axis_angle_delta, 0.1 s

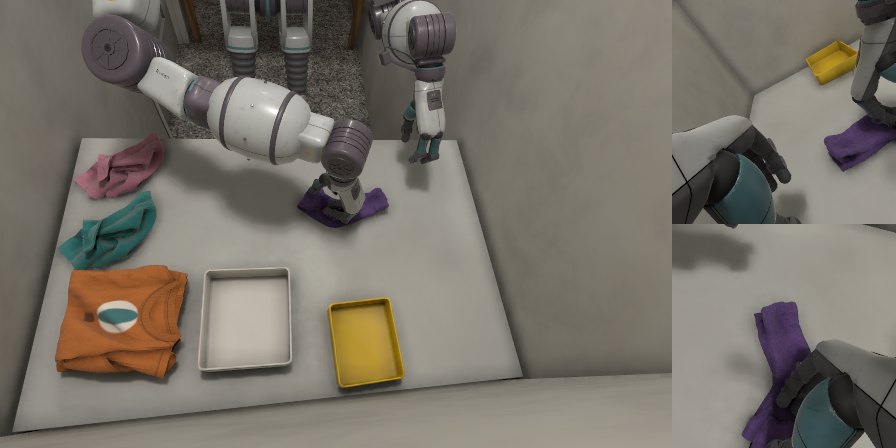R 599 92 38, -34 -46 -82, 49 65 -57, 41, tips 22 28 153, 30 89 154, 6 90 154. L 510 320 113, 0 0 -100, -98 -21 0, 42, tips 21 -27 153, 30 -89 155, 6 -89 155. Base. Camera 1018 -44 822, -40 18 -90, 15 98 13

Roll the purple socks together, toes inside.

right position: 0.3 0.4 0.0; rotation: 0.81 -0.58 0.08 8.7; gripper: 4.4; thumb: 0.0 0.0 0.0; index: 0.0 0.1 0.0; middle: -0.1 0.5 0.1
left position: 0.0 0.0 0.0; rotation: 0.99 -0.03 0.13 0.1; gripper: 4.2; thumb: 0.0 0.0 0.0
base: 0.0 0.0 0.0
